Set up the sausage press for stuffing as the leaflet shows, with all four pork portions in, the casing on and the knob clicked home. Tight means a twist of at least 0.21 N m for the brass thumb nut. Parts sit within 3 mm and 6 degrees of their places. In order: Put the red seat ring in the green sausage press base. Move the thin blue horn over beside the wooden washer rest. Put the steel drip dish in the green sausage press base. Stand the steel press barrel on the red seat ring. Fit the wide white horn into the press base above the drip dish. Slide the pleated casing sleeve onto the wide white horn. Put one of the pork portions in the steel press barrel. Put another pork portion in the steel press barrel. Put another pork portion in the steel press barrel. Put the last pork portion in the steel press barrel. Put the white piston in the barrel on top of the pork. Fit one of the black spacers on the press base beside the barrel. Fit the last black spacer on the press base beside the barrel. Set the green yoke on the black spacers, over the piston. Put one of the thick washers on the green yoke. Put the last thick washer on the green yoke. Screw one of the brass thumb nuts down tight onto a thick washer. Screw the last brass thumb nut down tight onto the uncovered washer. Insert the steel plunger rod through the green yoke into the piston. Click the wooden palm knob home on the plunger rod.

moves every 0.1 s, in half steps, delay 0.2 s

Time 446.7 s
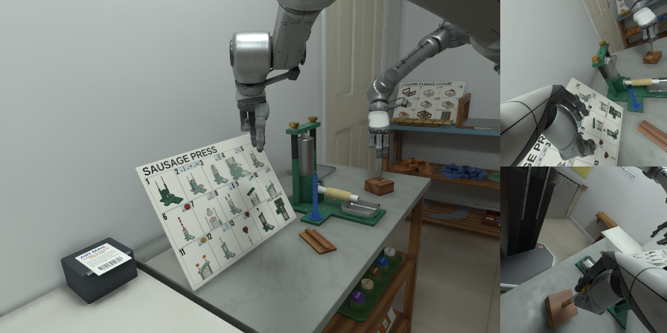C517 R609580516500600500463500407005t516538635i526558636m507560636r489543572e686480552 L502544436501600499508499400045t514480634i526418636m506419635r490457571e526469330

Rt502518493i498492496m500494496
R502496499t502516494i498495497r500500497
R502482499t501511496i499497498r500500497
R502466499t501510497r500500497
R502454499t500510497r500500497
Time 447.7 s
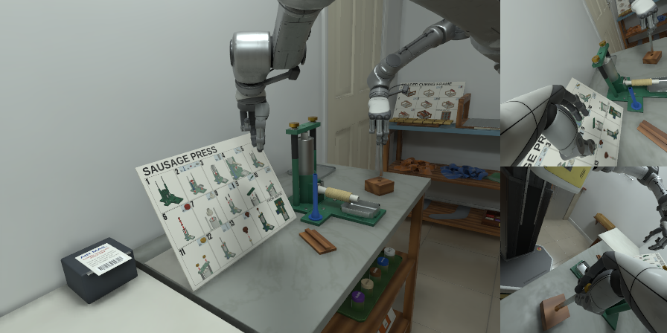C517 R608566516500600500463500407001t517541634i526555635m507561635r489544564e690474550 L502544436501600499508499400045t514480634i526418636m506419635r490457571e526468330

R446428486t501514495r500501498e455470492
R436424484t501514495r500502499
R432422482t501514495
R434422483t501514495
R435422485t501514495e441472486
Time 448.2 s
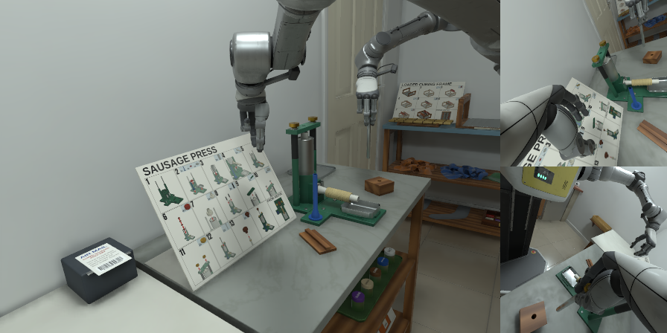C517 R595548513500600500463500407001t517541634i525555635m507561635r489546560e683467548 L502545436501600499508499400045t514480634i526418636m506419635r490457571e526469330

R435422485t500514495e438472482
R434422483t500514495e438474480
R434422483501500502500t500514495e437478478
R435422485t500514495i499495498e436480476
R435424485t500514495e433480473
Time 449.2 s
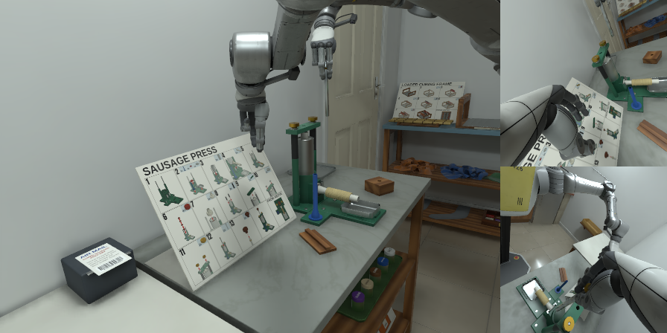C517 R556508504500600500463500407001t517541634i526555635m507561635r489547560e651456537 L502544436501600499508499400045t514480634i526418636m506419635r490457571e526468330

R443506486t500515495m500489495
R465518491501500502500t500515495e456514479
R488524497t500514495
R499518498t500514494
R501512502t500514494
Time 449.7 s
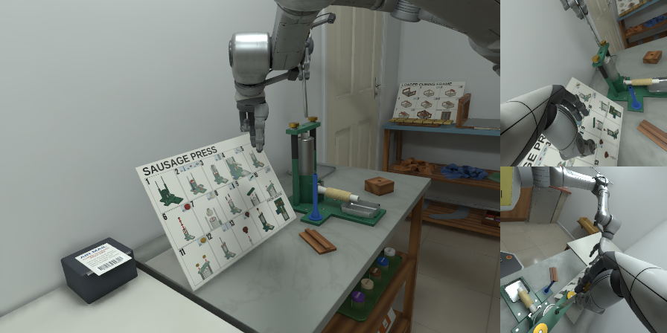C517 R540509501501600500463501407000t517541634i526555635m507561635r489547560e634459529 L502545436501600499508499400045t514480634i526418636m506419635r490457571e526468330

R503506500t500514495 L503498500
R502504499t499514495
Rt499514495
Rt499515495m499489494
Rt499515495
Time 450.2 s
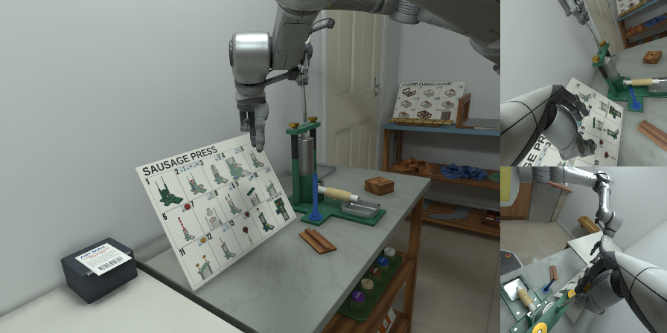C517 R540512500500600501463501407000t517541634i526555635m507561635r489547560e633460530 L502545436501600499508499400045t514480634i526418636m506419635r490457571e526468330

Rt499515495
Rt499515495
Rt499514495
Rt499514495
Rt499514495
Rt499515495
R506498501t499515495
Rt499514495
Rt499514494
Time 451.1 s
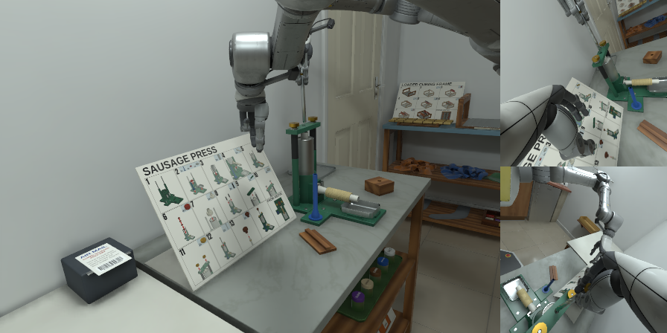C517 R540512500500600501463501407000t517541634i526555635m507560635r489547560e633461530 L502545436501600499508499400045t514480634i526418636m506419635r490457571e526468330

R504496499t499514494
Rt499514495
R503498500t499514495
R501502504t499514495i499496499
R501506504t499515495
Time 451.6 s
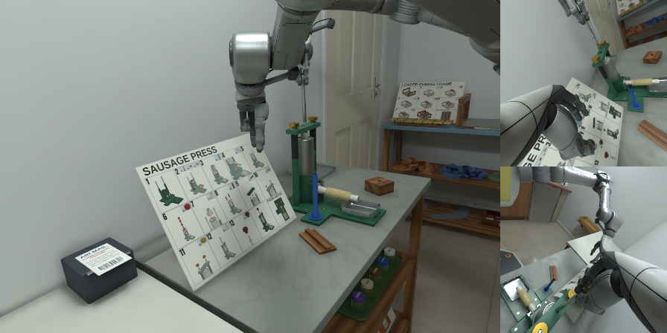C517 R540512500500600501463501407000t517541633i526555635m506560635r489547560e633460530 L502545436501600499508499400045t514480634i526418636m506419635r490457571e526468330

R501508502t499515495m499489494
R503506498t498515495
R504506499t498515495
R504506499t498514495
R504506499t498514495
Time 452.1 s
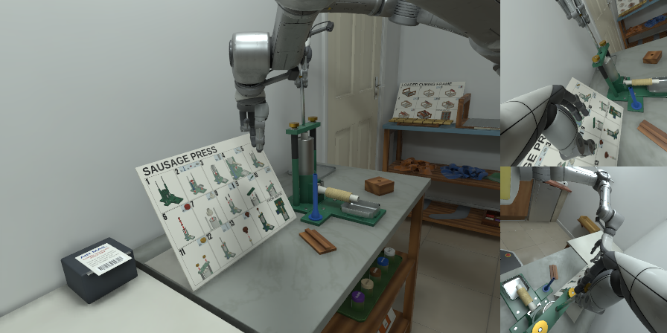C517 R539514501500600500463501407000t517542634i526554635m506560635r489547560e632462530 L502545436501600499508499400045t514480634i526418636m506419635r490457571e526468330

R504506502t498514495m501488494
R505504503498500501500t498514495
R508504504497500502500t498514495m500489494
R510504503497500505500t498514495m499489495
R508504504t498514495
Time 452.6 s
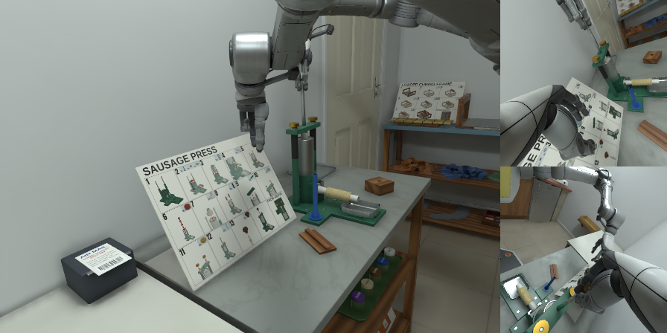C517 R539516501500600500463500407000t517541634i526554635m507561635r489547560e633463531 L502545436501600499508499400045t514480634i526418636m506419635r490457571e526468330

R508504504497500502500t498514495m499488494
R507506502t498514495m499489495e497504500
R506506501t498514495
R504506499t498514495m499487494
R504508499t498514495
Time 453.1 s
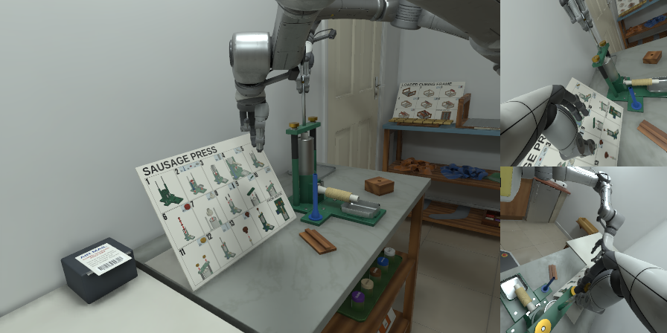C517 R540519502497600498463497407000t517542634i526554635m507561635r489547560e635464533 L502545436501600499508499400045t514480634i526418636m506419635r490457571e526468330

R503508500t498514495
R503508500t497514495m500488494
R504508499t497514495
R504508499t497514495m499489494
R504506499t497514495i498497499
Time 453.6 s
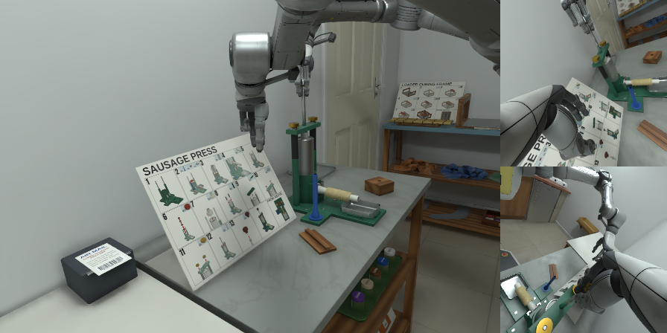C517 R540521502497600498463497407000t517541634i526554635m507560635r489547560e635465533 L502545436501600499508499400045t514480634i526418636m506419635r490457571e526468330

R504506499t497514495
R503508500t497514495m500488494
R503508500t497514495i499496498m500488493
R503506500t497514495m500488494
R504506499t497514495m500489494
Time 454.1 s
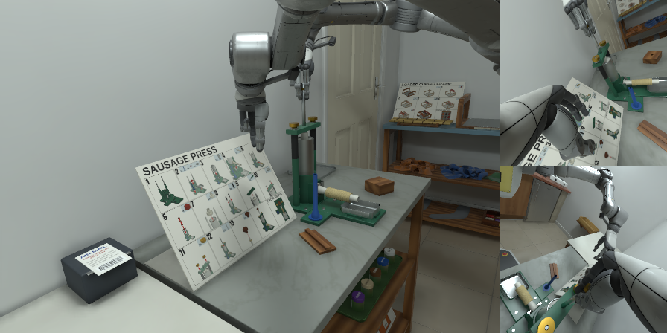C517 R540524502497600498463497407000t517541634i525555635m506560635r489547560e634467534 L502544436501600499508499400045t514480634i526418636m506419635r490457571e526468330

R504504499t497514495i499497499
Rt497514495
Rt497514495
Rt497514495
Rt497514495
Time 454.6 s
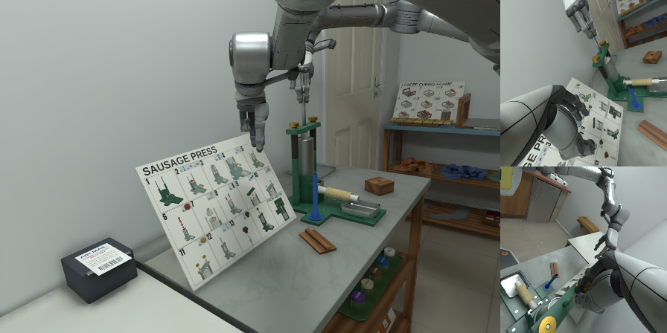C517 R540526502497600498463497407000t517541634i525555635m507561635r489547560e634468534 L502545436501600499508499400045t514480634i526418636m506419635r490457571e526468330

Rt498507497i499498499m499494497
Rt500501500i500499500m500499500
R504494502t500499500i500501500m500501500
R503492500i500501500
R504484499t500499500i500502500m500501500
R506472501i500502500
R506458501t499496499i500505500m500504499e498484491
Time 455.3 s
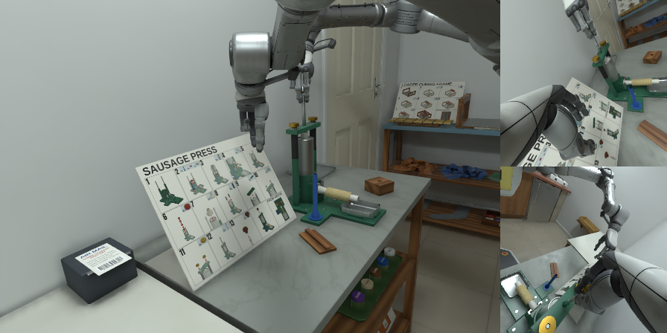C517 R540525502497600498463497407004t517539634i526555635m507563636r489547560e634468534 L502545436501600499508499400045t514480634i526418636m506419635r490457571e526468330

R506446501t499491499i500512500m500509499r500498505e496478488
R504440502t498487499i500515500m500512498r500499505e496480488
R505440503t498485499i500515500m500513499r500499506e495494494
R505446516t498489500i500513500m500511500r500499505e493504498
R504456535500502500500t498491501i500512501m500509501r500499505
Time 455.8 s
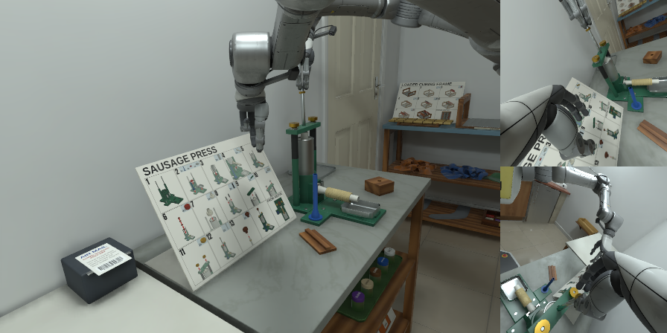C517 R541514502497600498463497407022t515531633i526567635m507572635r489546564e635463532 L502544436501600499508499400045t514480634i526418636m506419635r490457571e526468330

R500472558502504499500t499492501i500512500m500509501r500498504
R499490580503506498500t498490500i500511500m500509500
R498520585503508498500t498489500i500511500m500510500
R501552576504510499500t499493500e488532507
R501580560506510498500m500503500e492538509
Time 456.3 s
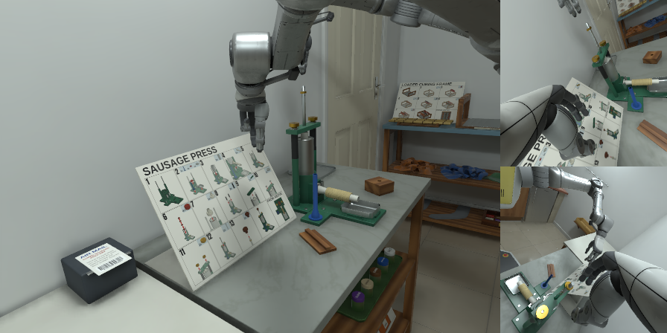C517 R540505514498600499460498408057t513515634i526586635m507588635r489544571e634463532 L502545436501600499508499400045t514480634i526418636m506419635r490457571e526468330

R501592540506508498500e496544511
R501600527504508499500e495548514
R503602526504508499500e494548512
R504602525504508499500e493550511
R504602525504508499500e489552509
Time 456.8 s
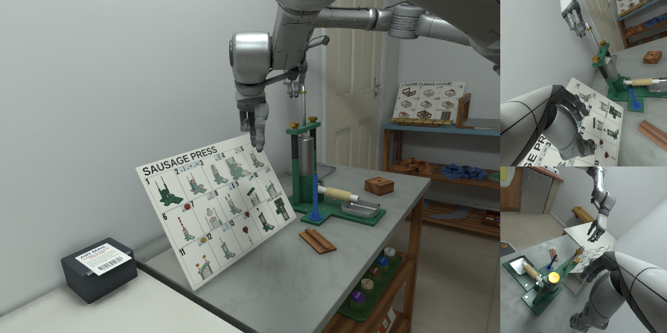C517 R540526529500600502453502412070t512507634i526594636m507594635r489543571e634473536 L502544436501600499508499400045t514480634i526418636m506419635r490457571e527469330

R503600526504508499500e487556505
R501600527504508499500e486558501
R501600524504508499500e483558498
R503602523504508499500e479560496
R501598524504508499500e478564492
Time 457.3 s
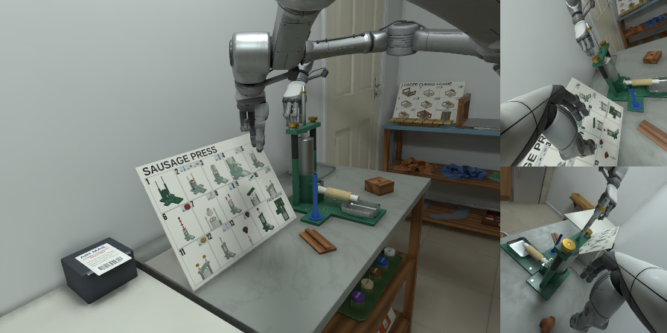C517 R539554537502600505446506416070t512507634i526594636m507594635r489543571e633487538 L502544436501600499508499400045t514480634i526418636m506419635r490457571e527468330

R500594523503508500500e477562487
R503586520503506500500e482556486
R505574516503504500500e479548483
R505558509503504500500e480542485
R503542508e487538487
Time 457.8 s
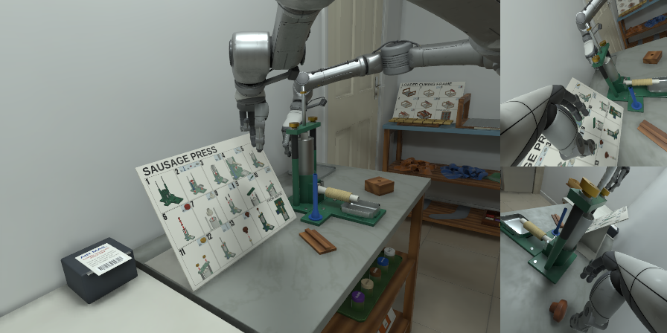C517 R539580543504600507441509420070t512507634i526594636m507594635r489543571e628502536 L502544436501600499508499400045t514480634i526418636m506419635r490457571e527468330

R505532503e487528487
R504518502e491518489
R504508499
R504504499
hold
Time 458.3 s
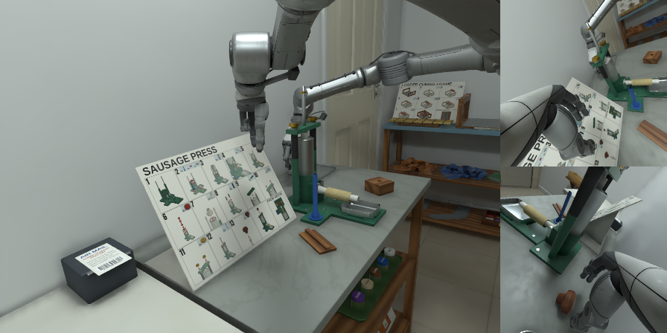C517 R539592545505600508439510421070t512507634i526594636m507594635r489543571e626509534 L502544436501600499508499400045t514480634i526418636m506419635r490457571e527468330

hold
R503498498
hold
R504498499
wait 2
R504512502500502500500
R504528502
R507540502500502500500
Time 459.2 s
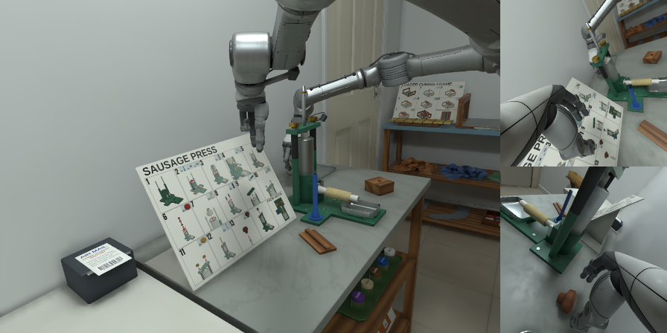C517 R539593545505600509439510421070t512507634i526594636m507594635r489543571e626510534 L502545436501600499508499400045t514480634i526418636m506419635r490457571e527469330

R508542504500502500500
R507538502
R506532501
R506522501
R504514499
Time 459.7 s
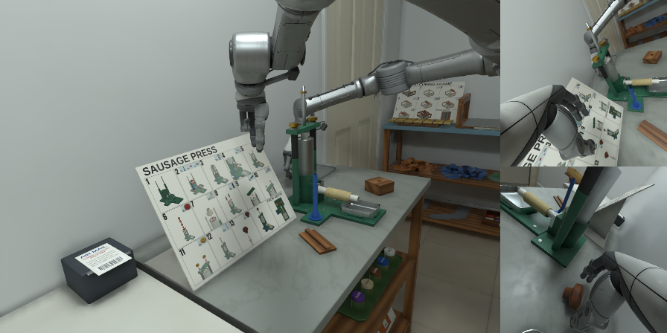C517 R540603546505600508438509422070t512507634i526594636m507594635r489543571e624517531 L502545436501600499508499400045t514480634i526418636m506419635r490457571e527469330

R504506499
hold
hold
hold
hold
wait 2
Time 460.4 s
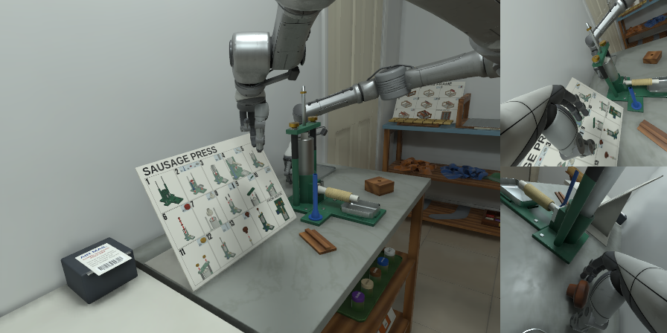C517 R540607547505600508438510422070t512507634i526594636m507594635r489543571e623521529 L502545436501600499508499400045t514480634i526418636m506419635r490457571e527469330

R505494496
hold
R504496499
hold
Rt501504500i500498500m500497500
Rt501505500i500496500m500495500
Rt501505500
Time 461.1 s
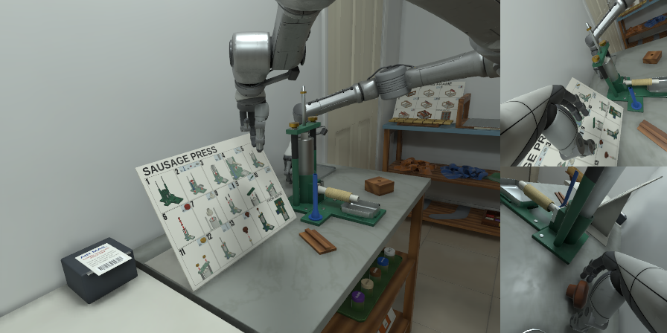C517 R540607546505600508438510422070t512507634i526594636m507594635r489543571e623520530 L502545436501600499508499400045t514480634i526418636m506419635r490457571e527469330

Rt501504500i500496500m500495500
Rt501504500i500496500m500495500
Rt501504500i500495500m500495500
Rt501504500i500495500m500495500
Rt501504500i500495500m500495500
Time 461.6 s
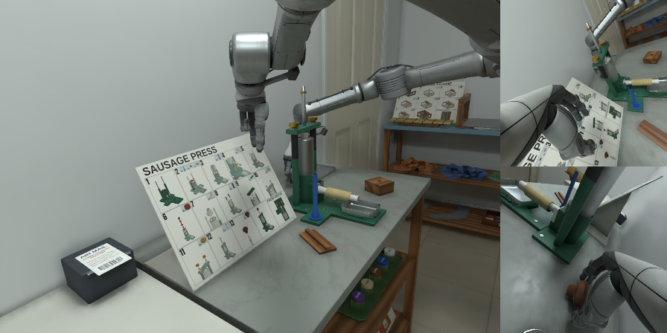C517 R540607546505600508438510422058t513514634i526588636m507587635r489543571e623520530 L502545436501600499508499400045t514480634i526418636m506419635r490457571e527469330

Rt501504500i500494500m500495500
Rt501504500i500494500m500495500
Rt500499500i500494500m499500500
Rt500501500i500499500m500499500
Rt501518497i499493498m500492498r500500499
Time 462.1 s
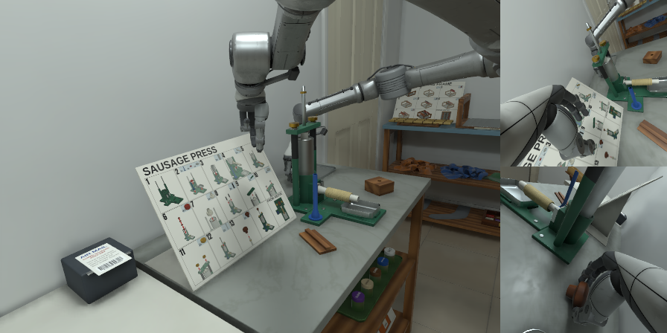C517 R540607546505600508438510422046t513518634i526580636m507581635r489543571e623520530 L502545436501600499508499400045t514480634i526418636m506419635r490457571e527469330

Rt503535491i498486496m500484495r500500497
Rt505544485i498480494m499479492
Rt504541485m499478492r500500497
R504488499t504542485i497480494m500475491r500500497
R506474498t504541485i497482495r500500497
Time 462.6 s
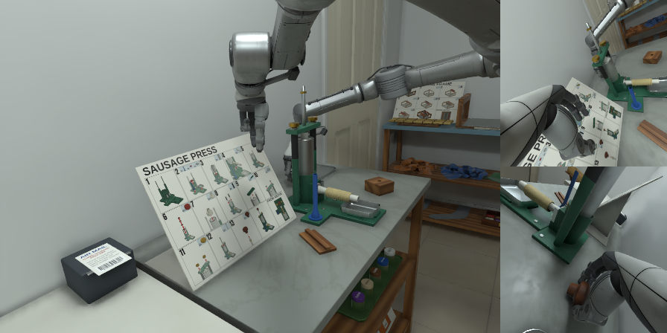C517 R540607546505600508438510422040t514522634i526576635m506581635r489543569e623520530 L502545436501600499508499400045t514480634i526418636m506419635r490457571e527469330

R505458496t504541485r500501497e505472509
R505448496500498503500t504542484r500501497e510464513
R505436493501496507500t504542484r500501497e520456522
R507426487501492512500t504542484r500501497
R506412482504488518500t504541485
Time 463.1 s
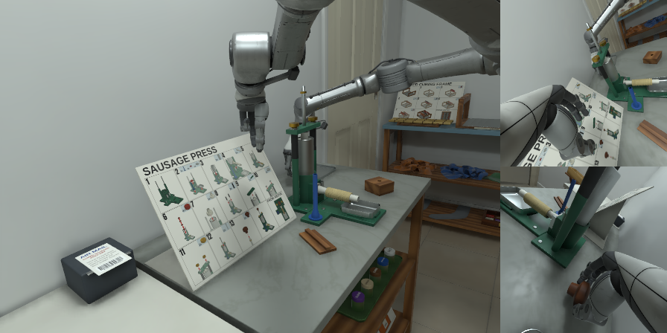C517 R540599546504600509438509422039t514522634i527574635m507581635r489544564e626514533 L502544436501600499508499400045t514480634i526418636m506419635r490457571e527468330

R508402478503484520500t504541485r500501498
R509398475504484522500t504541485r500501499e544444527
R507398477503484523500t504542485r500501499e542448521
R507398477503482523500t504542485e541456516
R507398477504482525500t504542485e540462515
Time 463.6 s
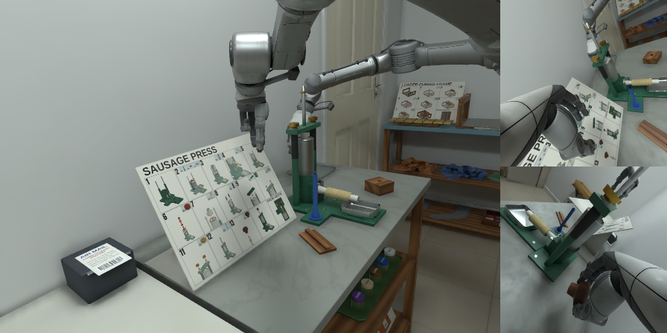C517 R541576541487598512447504415039t514523634i527574635m507581635r489546561e639498543 L502545436501600499508499400045t514480634i526418636m506419635r490457571e527469330

R507398477504482525500t504542484e537466512
R508396478504482522500t504542484e532468508
R508398478504484522500t504542484e531472507
R506400478503484523500t504542485e526476505
R506398478503482523500t504542485e522478503
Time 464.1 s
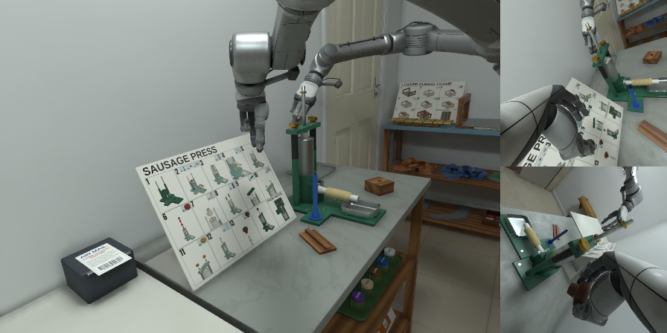C517 R541548535464592513461498408039t514523634i527574635m507581635r489546560e652485547 L502544436501600499508499400045t514480634i526418636m506419635r490457571e526468330

R507398477504482522500t504542484e521480501
R507400477506482523500t504542484e518484501
R506400478504482525500t504542484e513484500
R506404472504482525500t504542484e510486500
R506412459504482525500t504542484e510490500
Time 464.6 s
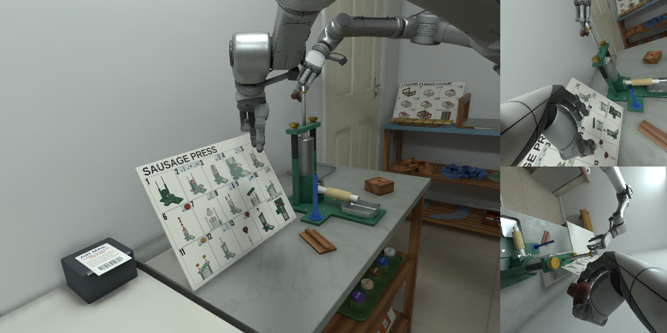C517 R541521529443581510477496403039t514523634i527574635m507581635r489546560e660478548 L502545436501600499508499400045t514480634i526418636m506419635r490457571e526469330

R507432441505482526500t504542484e508496501
R507460421504482525500t504542485e507502502
R506486417503484523500t504542485e502510503
R506502427502486519500t504542484e500514503
R507516447503490513500t504542484
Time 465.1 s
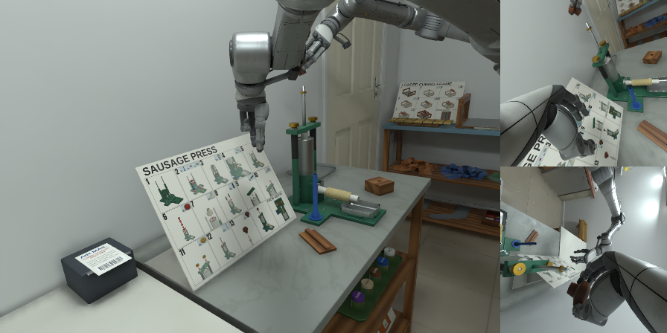C517 R542500515425566502495497400039t514523634i527574635m507581635r489546560e664474548 L502544436501600499508499400045t514480634i526418636m506419635r490457571e526468330

R505524471502494509500t504542484
R504524489t504542484
R503518495500498503500t504542484
R505510496t504542484
R503506498500498500500t504542484
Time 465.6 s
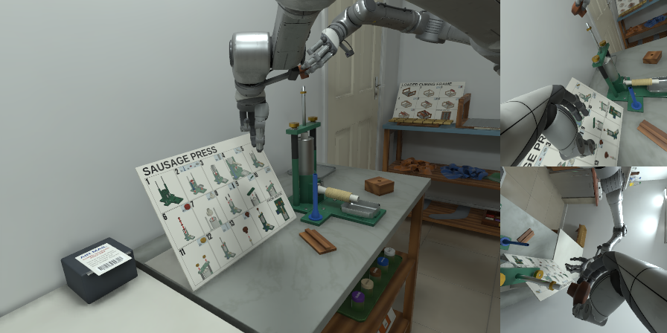C517 R542504503418557497503499400039t514523634i527574635m507581635r489546560e665477549 L502544436501600499508499400045t514480634i526418636m506419635r490457571e526469330

R503502498t504542484i496483495
Rt504542484
Rt504542484
Rt504542484
Rt503535488i497486496m500478492
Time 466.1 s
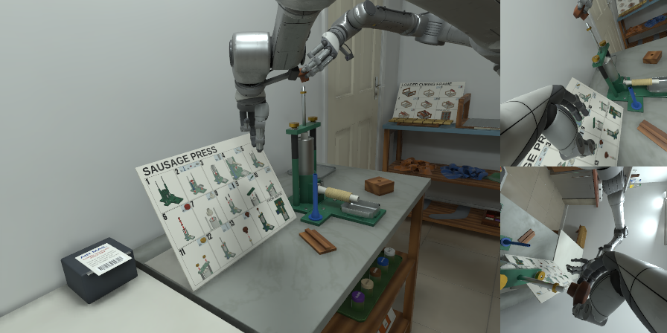C517 R542506502418557496504499400039t514522634i527574635m507581635r489546560e665479550 L502544436501600499508499400045t514480634i526418636m506419635r490457571e526469330

Rt502530491i497489497m500480493
Rt502530491
Rt502530491m500480494
Rt502530491
R503500500t502530491
Rt502530491
Rt502530491
Rt502530491
Rt502530491
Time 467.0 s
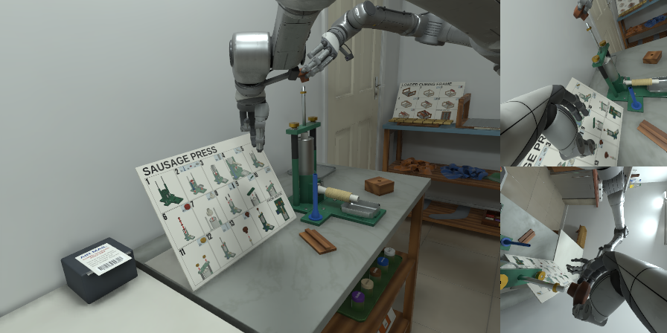C517 R542506502418557496504499400039t514522634i526574635m506581635r489546560e665479550 L502545436501600499508499400045t514480634i526418636m506419635r490457571e526469330

Rt502530491
R503500500499500506500t502530491
R504504502501500512500t502530491
R502506503501500514500t502530491
R502504503501500514500t502530491
R501504502501500514500t502530491
R503506500501500512500t502530491
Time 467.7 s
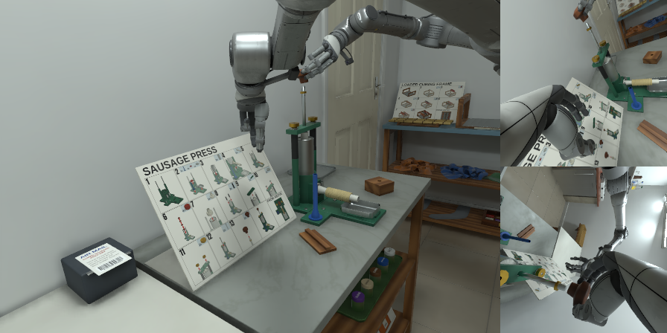C517 R541507503413550497504500400039t514522634i526574635m506581635r489546560e667481550 L502544436501600499508499400045t514480634i526418636m506419635r490457571e526469330

R503506500501500507500t502530491
R503506500t502530491
R503510498t502530491m500480493
R503510498t502530491e497500500
R503508498t501530491e497500500
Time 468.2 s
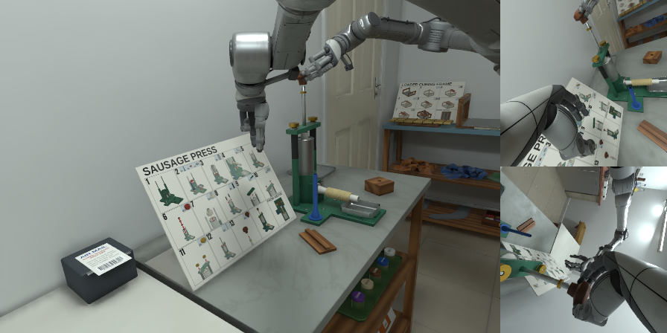C517 R541509503410544497504501400039t514522634i526574635m506581635r489546560e669485551 L502544436501600499508499400045t514480634i526418636m506419635r490457571e526469330

R503506500t501530491
R503510500t501530491
R503508500t501530491
R503508498t501530491
R503508498t501530491
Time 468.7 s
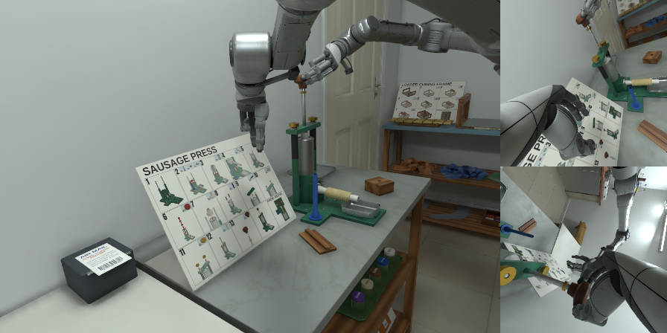C517 R541512503410544497504501400039t514522634i526574635m506581635r489546560e669486552 L502545436501600499508499400045t514480634i526418636m506419635r490457571e526469330

Rt501530491
Rt501530491
Rt502535489i497487497m501478493
Rt502539487i497485496m500476492
Rt503542484i497483495m500475490
R504506499t503542484
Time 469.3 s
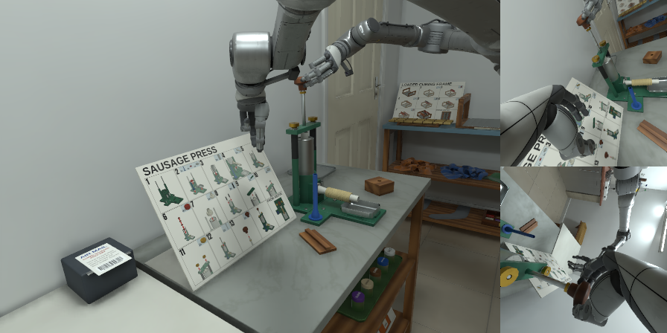C517 R541513503410544497504501400039t514522634i526574635m506581635r489546560e668486552 L502544436501600499508499400045t514480634i526418636m506419635r490457571e526469330

R504512499t503542484
R502516499t503542485
R502518499t503542484
R502518499t503542484
R502520499t503543484
